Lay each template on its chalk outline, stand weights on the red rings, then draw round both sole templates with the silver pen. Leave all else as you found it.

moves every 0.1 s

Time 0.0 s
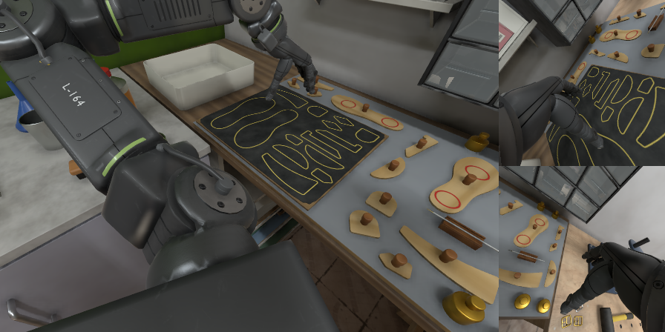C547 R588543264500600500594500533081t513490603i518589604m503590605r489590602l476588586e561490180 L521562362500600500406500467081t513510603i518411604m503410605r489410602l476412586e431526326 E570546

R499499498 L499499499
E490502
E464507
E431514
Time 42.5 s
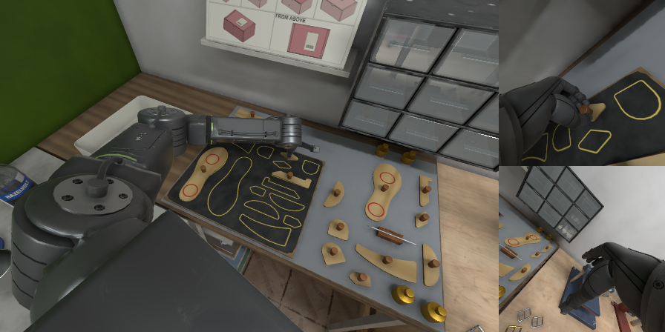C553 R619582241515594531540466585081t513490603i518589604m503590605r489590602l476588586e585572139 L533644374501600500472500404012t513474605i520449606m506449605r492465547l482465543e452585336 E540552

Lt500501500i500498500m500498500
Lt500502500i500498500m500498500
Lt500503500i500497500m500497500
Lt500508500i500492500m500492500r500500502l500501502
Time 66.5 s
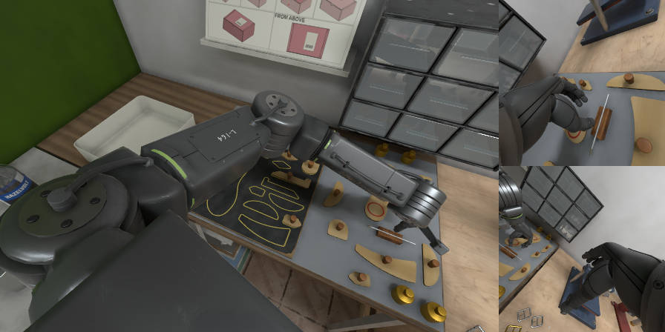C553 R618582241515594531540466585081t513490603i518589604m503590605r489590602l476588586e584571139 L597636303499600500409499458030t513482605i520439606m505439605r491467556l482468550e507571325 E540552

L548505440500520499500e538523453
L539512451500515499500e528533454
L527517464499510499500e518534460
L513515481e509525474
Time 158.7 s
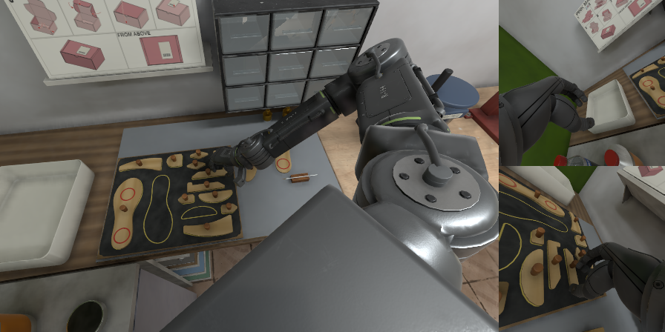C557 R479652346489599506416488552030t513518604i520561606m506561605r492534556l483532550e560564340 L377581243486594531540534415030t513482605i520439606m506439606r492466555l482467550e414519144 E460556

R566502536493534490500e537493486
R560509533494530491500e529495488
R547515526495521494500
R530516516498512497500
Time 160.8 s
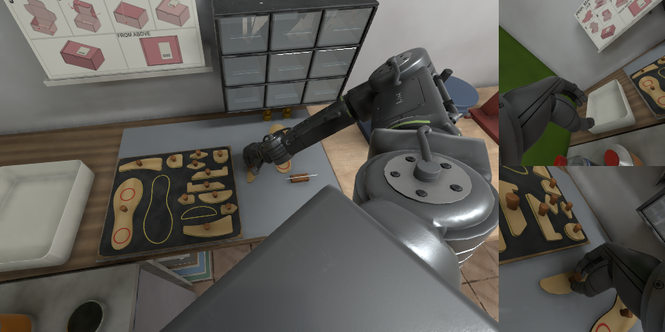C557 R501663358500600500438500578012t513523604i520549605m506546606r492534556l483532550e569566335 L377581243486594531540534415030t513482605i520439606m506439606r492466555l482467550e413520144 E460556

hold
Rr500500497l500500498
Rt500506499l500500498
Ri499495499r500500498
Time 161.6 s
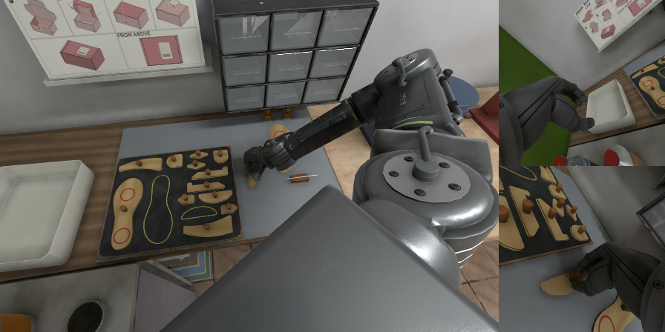C557 R502661350500600500436500577010t512525604i520549606m505547604r492534551l482533546e571566334 L377581243486594531540534415030t513482605i520439606m506439606r492466555l482467550e413520144 E460556

R501471445500476500500
R486470450500464500500t501507498i499494498m500498500
R471477459500456500500t502508498r500501498l500501499e499493502
R461486468499451500500m500497499e483497511
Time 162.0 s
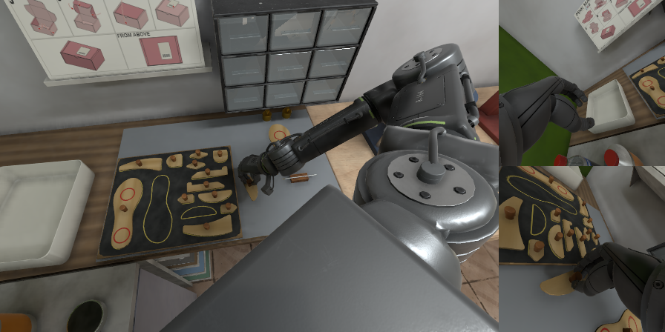C557 R497652335501600501411500546010t512525604i520549606m505547605r491535549l482534545e576562332 L377581243486594531540534415030t513482605i520439606m506439606r492466555l482467550e413520144 E460556

R456493474499450500500l500501498e469498518
R455496477499450501500t501508498m500498499e454492524
R460497481499456501500i499493497r500501499e449488524
R469497486500467502500e452484520
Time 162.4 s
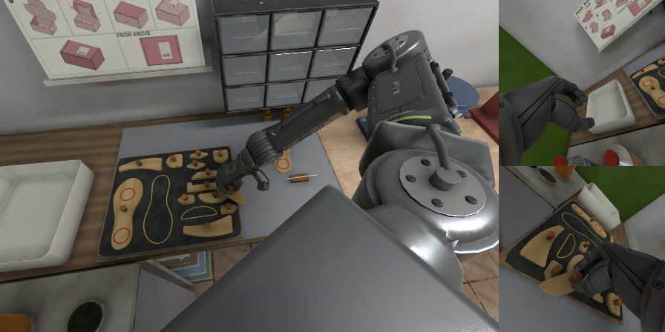C557 R483651327501600500400501492010t512525604i520548605m505546605r492536547l482535543e565560338 L377581243486594531540534415030t513482605i520439606m506439606r492466555l482467550e413519144 E460556

R478498490500477501500e461486514
R484499492500483501500t501507498i498495498m500499499e463485511
R486500492500484500500t502506499r500499500e458479511
R487500493500485500500r500499501l501500501e457478510
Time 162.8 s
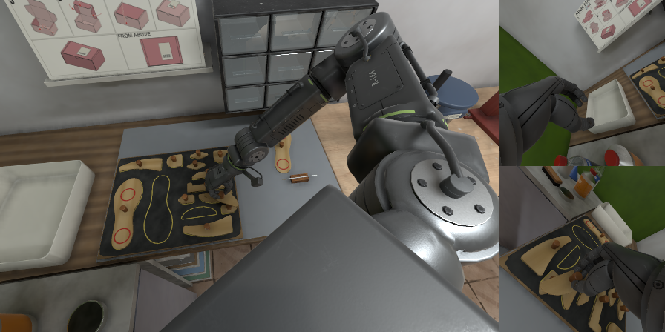C557 R477651324500600500404500471010t512525604i520548605m505546604r492536547l482535543e551556343 L377581243486594531540534415030t513482605i520439606m506439606r492466555l482467550e413520144 E460556

R484500494501483500500m500499500e466492505
R476502490501477500500m500500501e480517501
R468503484500470500500e482535499
R464509480499468500500t501508498m500499500e474542497
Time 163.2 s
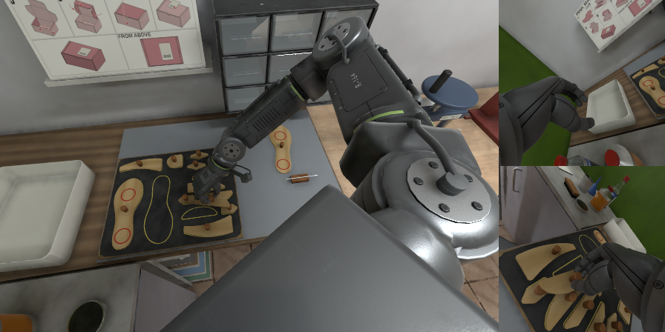C557 R468652321501600501416501446011t512525605i519548605m505547605r492536548l482535544e542558344 L377582243486594531540534415030t513482605i520439606m506439606r492466555l482467550e413520144 E460556

R465517481499471501500i499494498m500498499e465541495
R472523485499480501500t501509498r500500499e467534494
R484522491499489501500l500500499
R494516496
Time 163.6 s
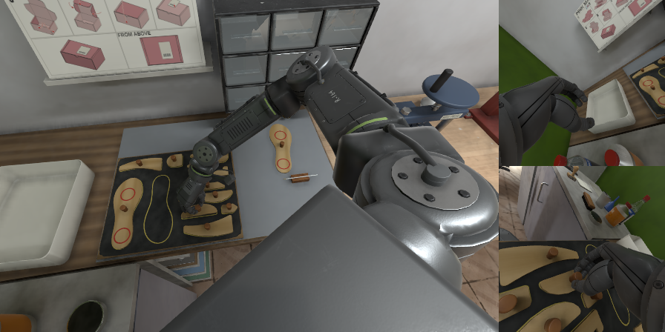C557 R459659316501600499430500428010t512525605i520549605m505547605r492536548l482535543e532569343 L378581243486594531540534415030t513482605i520439606m506439606r492466555l482467550e414519144 E460556

R500511499i499493498r500501499
R502507499t501505498i499494498m500500499
Rr500500501l500500501
Rt501506498m500499500
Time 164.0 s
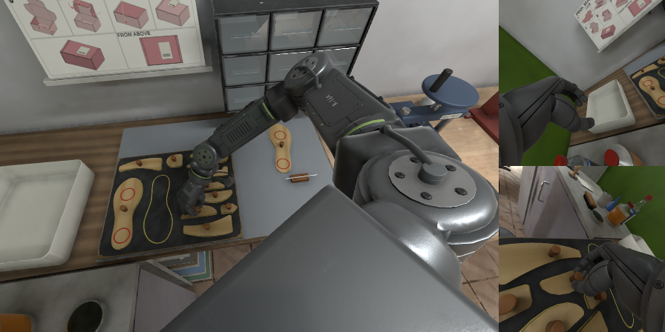C557 R459661316500600499430500428011t512525604i520548605m505547604r492536548l482535543e531572342 L377581243486594531540534415030t513482605i520439606m506439606r492466555l482467550e414519144 E460556

Rt502508498
hold
Rt502509498i499494498m500498499r500500499
Rt501507498i499496498m500499499
Rt500502500i500498500m500499500r500500499
Rt500499500i500501500m500501500r500500501
Rt500498500i500501500m500502500r500500501
Rt500498500i500502500m500503500
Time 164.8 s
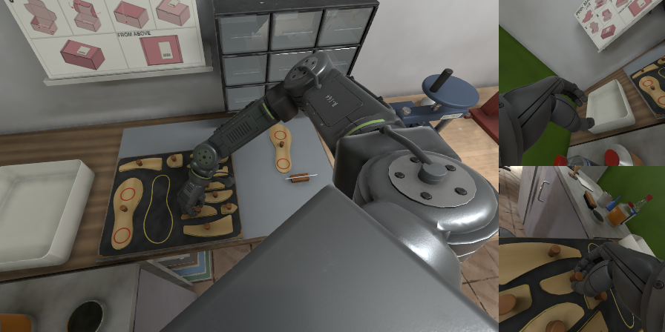C557 R459661316500600500430500428014t511523604i520550605m505548605r492536548l482535544e531572342 L377581243486594531540534415030t513482605i520439606m506439606r492466555l482467550e414519144 E460556

Rt500498500i500502500m500503500
Rt500495500i500507500m500507500r500500501l500500501
Rt501494500i500510500m500511500l500500502
R501499500t501496500r500497503l500498504
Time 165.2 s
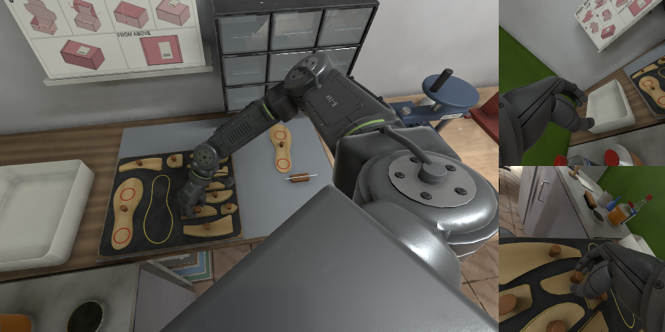C557 R459661316500600500430500428027t512518604i520558605m505557605r492536549l482535545e531572342 L378581243486594531540534415030t513482605i520439606m506439606r492466555l482467550e414519144 E460556

Rt501499500r500498503
Rl500500502
Rr500500502l501500501
Rl501500501
Rr500500502l501499502
hold
R501496500r500500502l500500501
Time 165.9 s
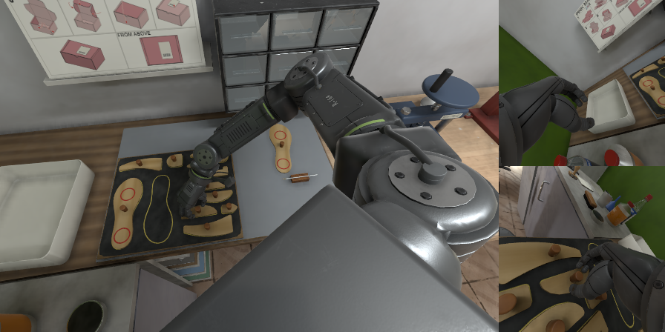C557 R459661316500600500430500428030t512518604i520560606m505560605r492534554l482533550e531572342 L378581243486594531540534415030t513482605i520439606m506439606r492466555l482467550e414519144 E460556

R501493500
R501486499
R504481501500502500500
R516479513500511500500e520479505
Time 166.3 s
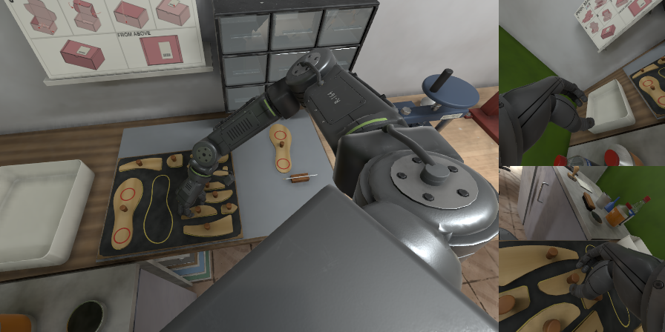C557 R459658316500600500430500428030t512518604i520560606m505560605r492533555l482533550e532569343 L378581243486594531540534415030t513482605i520439606m506439606r492466555l482467550e414519144 E460556

R529480526500523500500e536473505
R540486536500535500500e552478501
R544492540500544500500e559485496
R544496539500548500500e565501488
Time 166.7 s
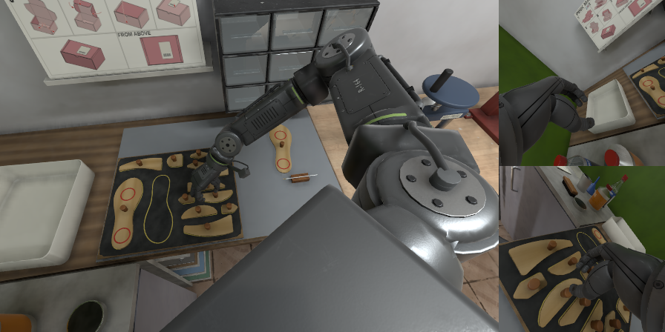C557 R470652327501600500410501456030t512518604i520560606m505560605r492533555l482533550e547562343 L378581243486594531540534415030t513482605i520439606m506439606r492466555l482467550e414519144 E460556

R541498536500549500500e566515480
R538499534500550500500e563521475
R537500535501550500500e553519474
R536499535501551500500e541511478
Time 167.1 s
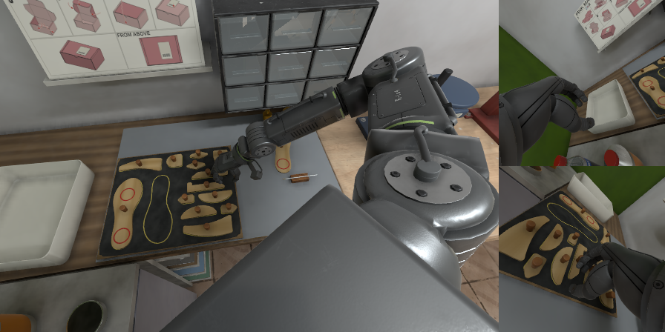C557 R483652338501600499401501512030t512518604i520560606m505560605r492533555l482533550e568567336 L377581243486594531540534415030t513482605i520439606m506439606r492466555l482467550e413519144 E460556

R535499535501551500500
R534499533501551501500
R534500533501550500500
R534500532501550500500
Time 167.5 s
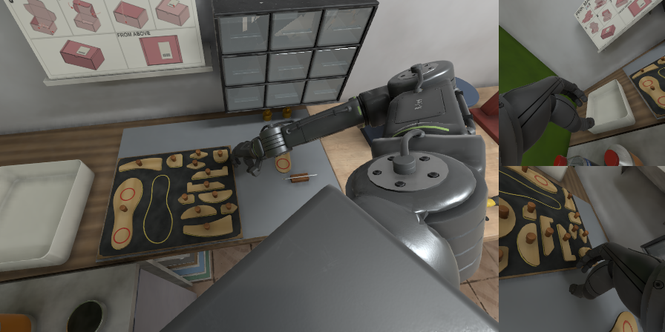C557 R495652350500600499424501565030t512518604i520560606m505560605r492533555l482533550e577568330 L377581243486594531540534415030t513482605i520439606m506439606r492466555l482467550e413519144 E460556

R535500532501550500500
R535500532501550500500
R536500533501550500500
R537500534501551499500
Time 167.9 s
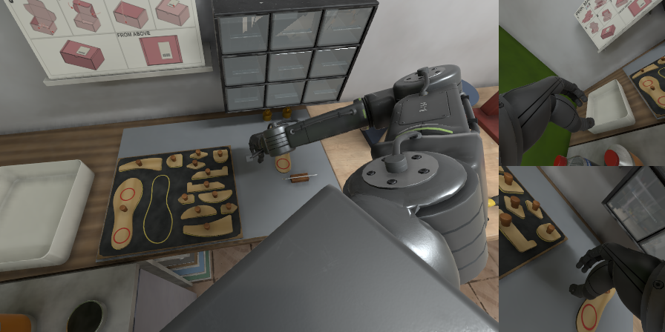C557 R507652361499600500472500596030t512518604i520560606m505560605r492533555l482533550e578569329 L377581243486594531540534415030t513482605i520439606m506439606r492466555l482467550e413519144 E460556

R539501536500551499500e491503505
R543503538500550499500e488502507
R544506540500548499500
R539512535500539499500
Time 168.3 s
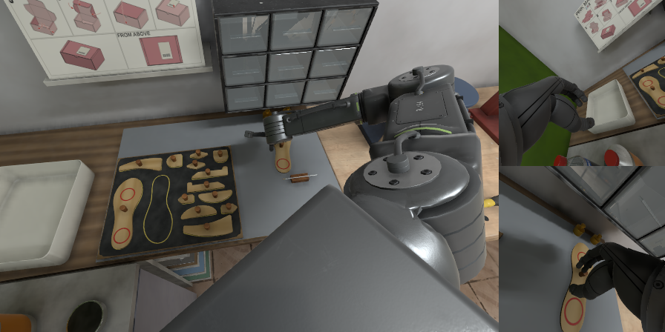C557 R521653374499600500529500596030t512518604i520560606m505560605r492533555l482533550e576570331 L377581243486594531540534415030t513482605i520439606m506439606r492466555l482467550e413520144 E460556

R531517527500528499500
R519515516500516499500
hold
R502503501500502500500
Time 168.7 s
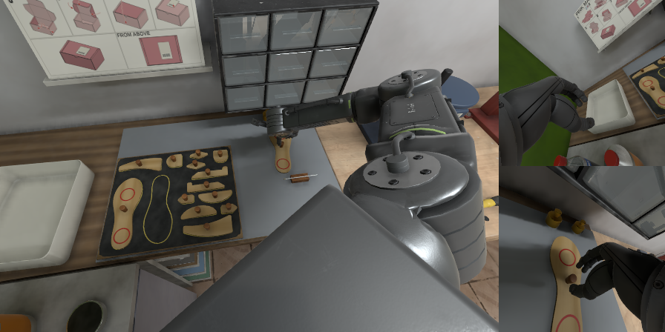C557 R529657382500600500552500585030t512518604i520560606m505560605r492533555l482533550e573572331 L377581243486594531540534415030t513482605i520439606m506439606r492466555l482467550e413519144 E460556

hold
hold
hold
hold
R501506499t500502500i500497500m500497500
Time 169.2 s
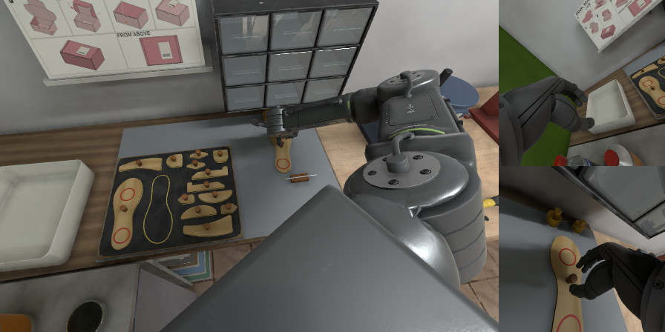C557 R529658382500600500552500585030t512518604i520560606m505560605r492533555l482533550e573573332 L377581243486594531540534415030t513482605i520439606m506439606r492466555l482467550e413519144 E460556

R501512499t500504500i500494500m500495500
R501514499t500504500
R500511499t500504500i500494500m500495500
R500506499t500504500i500494500m500495500
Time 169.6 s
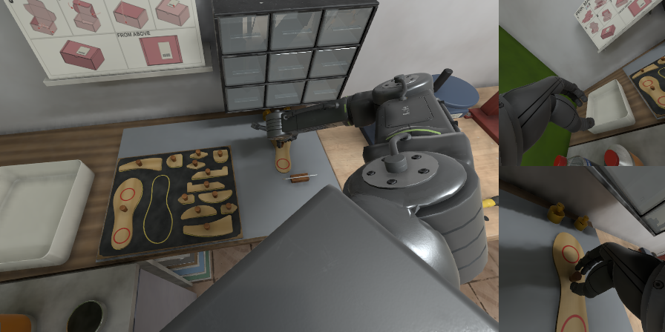C557 R529662382500600500552500585021t513522604i520554606m505555605r492533555l482533550e572575332 L377581243486594531540534415030t513482605i520439606m506439606r492466555l482467550e413519144 E460556

R500503499t500504500i500494500m500495500
Rt500504500m500495500
Rt500504500i500500499m500495500
Rt500499500m500497500
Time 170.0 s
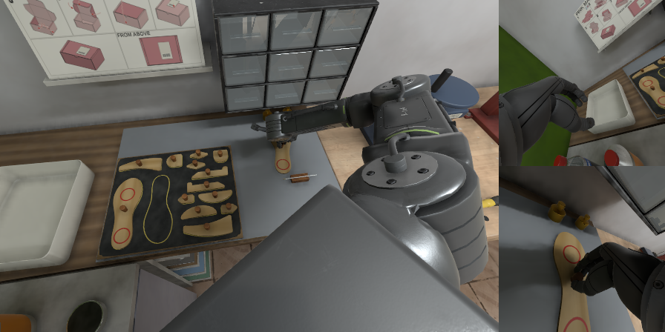C557 R529663382500600500552500585012t513525605i520550606m505550606r492533555l482533550e571575332 L377581243486594531540534415030t513482605i520439606m506439606r492466555l482467550e413519144 E460556

Rt500504499i499496499m500499499
Rt501508498i499494499m500497498r500500498l500500498
Rt500505499i500496500m500499499
Rt500506498m500498499r500500497
Rl501500498
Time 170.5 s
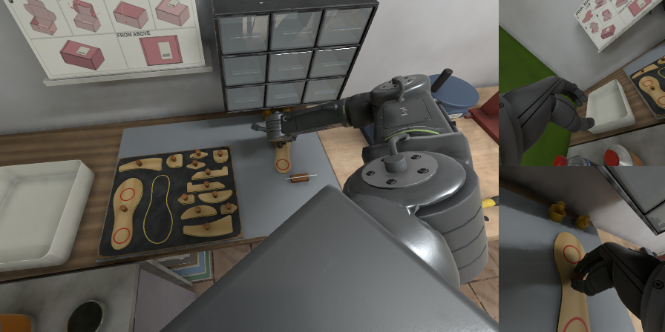C557 R529663381500600500552500585011t513526604i520548606m505550605r492533553l482533548e571575332 L377581243486594531540534415030t513482605i520439606m506439606r492466555l482467550e413519144 E460556

Ri499497499r500500498
Ri499496499r500500498l500500498
R499491498t501506499
R497477497r500501498l500501498
R487463491500492500500
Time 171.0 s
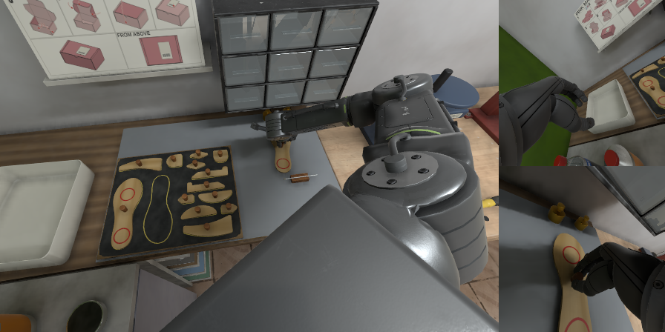C557 R528660381500600500552500585011t512526604i520548606m505550605r492534550l482533546e572574332 L377581243486594531540534415030t513482605i520439606m506439606r492466555l482467550e413519144 E460556

R472455482500478500500i499496498
R457460472500464500500t501507498m500497498r499501499l500501499
R447472467500455500500t501508498i499495498
R444486465500451500500r500501498l500501499e499495502
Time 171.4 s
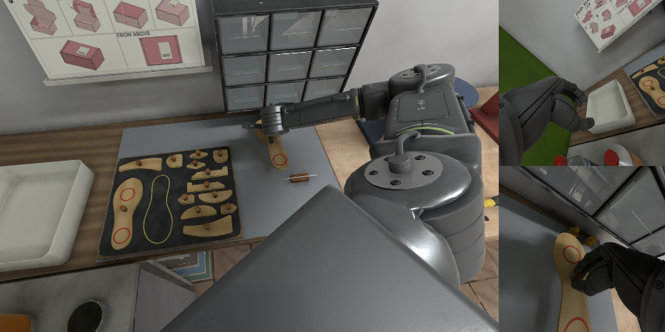C557 R516647374500600500522500598011t513526604i520548605m505550605r491535549l482534544e576569331 L377581243486594531540534415030t513482605i520439606m506439606r492466555l482467550e413519144 E460556

R444495466500449500500l500501499
R446499467499449501500
R449500468499449501500
R452500468499449501500
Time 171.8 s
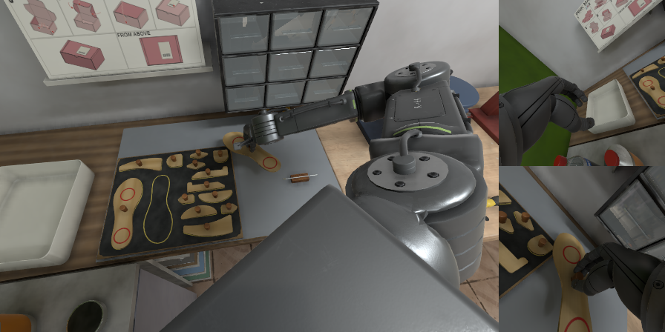C557 R498646363501600500464500593010t513526604i520548605m505550605r492535547l482535543e574569332 L377581243486594531540534415030t513482605i520439606m506439606r492466555l482467550e413519144 E460556

R453499469500448501500
R453499471500448501500
R454500472500448501500e475498513
R454500472500449501500e468494516
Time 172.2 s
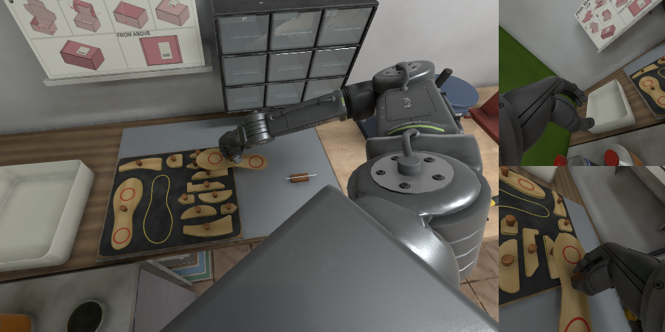C557 R482646353501600500418501557010t513526604i520548605m505550605r492535547l482535543e569570335 L377581243486594531540534415030t513482605i520439606m506439606r492466555l482467550e413519144 E460556

R454499472500449501500
R454499472500449501500
R453499472500449501500
R452498472500449501500
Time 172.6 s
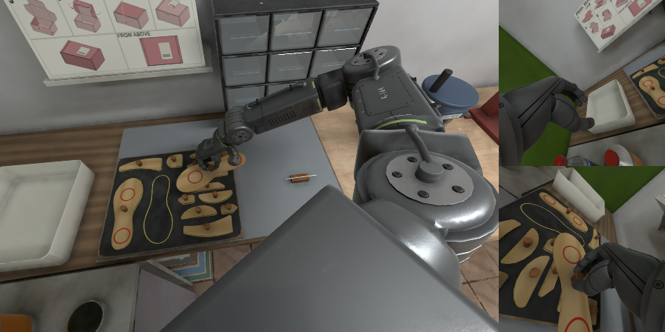C557 R467647344501600500400501501010t513526604i520548605m505550605r492535547l482535543e554566341 L377581243486594531540534415030t513482605i520439606m506439606r492466555l482467550e413520144 E460556

R450498471500450501500
R448498468499449501500
R446499465499449501500
R443502464499449501500
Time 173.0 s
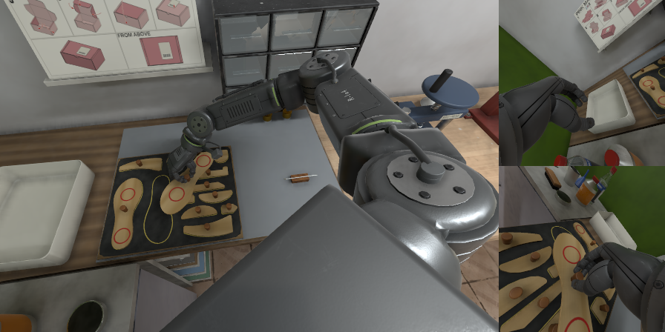C557 R449647334501600500416501445010t513526604i520548605m505550605r492535547l482535543e534571342 L377581243486594531540534415030t513482605i520439606m506439606r492466555l482467550e414520143 E460556

R440508462500450501500
R446519465500457501500
R458532472500469501500
R475535482500482501500t502508498i498494498m500498500r499501499
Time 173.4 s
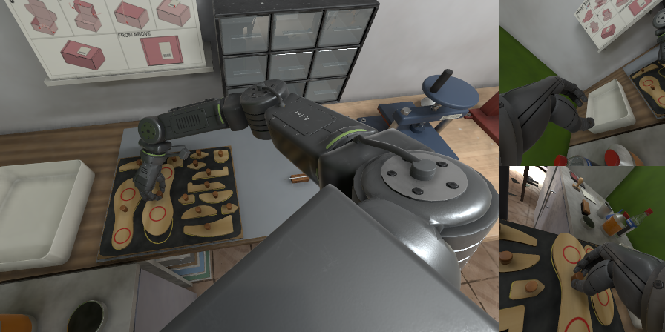C557 R431652323501600499454500411010t513526604i520548605m505550605r492535547l482535543e506581332 L378581243486594531540534415030t513482605i520439606m506439606r492466555l482467550e414520144 E460556

R490529491e470515476
R499519498e485508487
R503512501
R502507501t501505499i499496499m500499500
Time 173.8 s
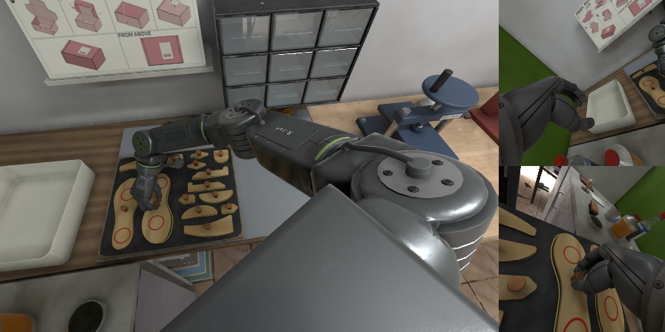C557 R428660321500600499461499408011t513526604i520548605m505550605r491536547l482535543e498585326 L378581243486594531540534415030t513482605i520439606m506439606r492466555l482467550e414520144 E460556

Rr500500501l500499501
R501501500501500500500r500499502
Rt501506498i500495498m500498499
Rt501507498m500497499
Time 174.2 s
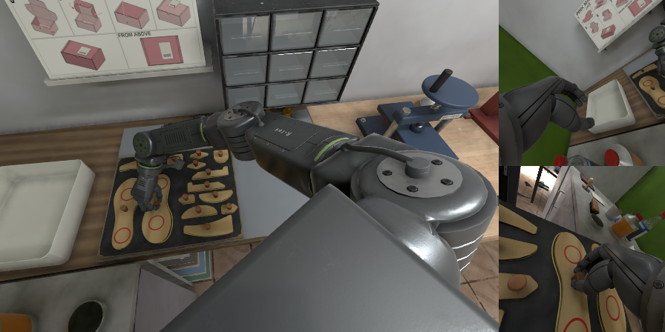C557 R428661321500600500461500408011t513526604i520548605m505550606r491535548l481535544e498585326 L378581243486594531540534415030t513482605i520439606m506439606r492466555l482467550e414520144 E460556

Rt501508498i499495498r500501499l501500499
Rt501505499i499497499m500498499
R502498500t501506499
R502497500t501507498i499496499
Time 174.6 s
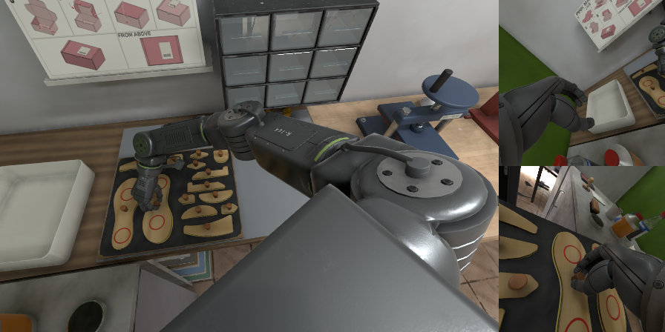C557 R428661321500600500461500408011t513525604i520547605m506550605r491536548l482535543e498585326 L378581243486594531540534415030t513482605i520439606m506439606r492466555l482467550e414520144 E460556

R502497500500499500500t500506499i499497499r500500501l500500501
R502498500500498500500
R503498500500497500500r500499501
R503499500500497500500
